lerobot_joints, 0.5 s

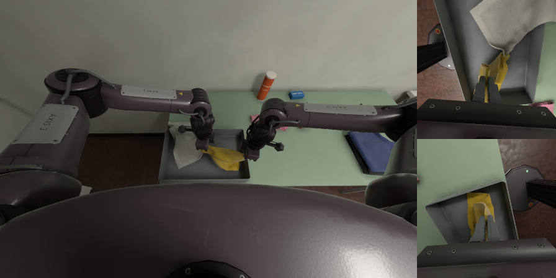R joints 81 50 -108 119 -70 -17 79, 359 -176 244, 1 2 -100, -98 21 0, 4. L joints 82 18 -106 98 -69 -9 68, 400 12 242, -1 -6 -100, 98 -21 0, 5. Torso joints 939. Base. Head 0 62. Camera 121 -1 851, 47 0 -88, 0 -100 0
{"right_j1.pos": 81.0, "right_j2.pos": 49.6, "right_j3.pos": -107.6, "right_j4.pos": 118.9, "right_j5.pos": -69.7, "right_j6.pos": -17.0, "right_j7.pos": 79.0, "right_grip.pos": 3, "left_j1.pos": 82.2, "left_j2.pos": 17.6, "left_j3.pos": -106.5, "left_j4.pos": 98.1, "left_j5.pos": -69.1, "left_j6.pos": -8.9, "left_j7.pos": 67.6, "left_grip.pos": 5, "t1.pos": 939.3, "forward.pos": 0.0, "left.pos": 0.0, "turn_left.pos": 0.0, "pan.pos": 0.0, "tilt.pos": 62.0}

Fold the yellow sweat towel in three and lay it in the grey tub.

{"right_j1.pos": 84.4, "right_j2.pos": 54.2, "right_j3.pos": -105.0, "right_j4.pos": 126.5, "right_j5.pos": -72.6, "right_j6.pos": -14.1, "right_j7.pos": 82.0, "right_grip.pos": 6, "left_j1.pos": 85.3, "left_j2.pos": 21.4, "left_j3.pos": -102.7, "left_j4.pos": 105.6, "left_j5.pos": -72.4, "left_j6.pos": -6.5, "left_j7.pos": 71.1, "left_grip.pos": 0, "t1.pos": 938.7, "forward.pos": 0.1, "left.pos": 0.0, "turn_left.pos": 0.0, "pan.pos": 0.0, "tilt.pos": 62.0}
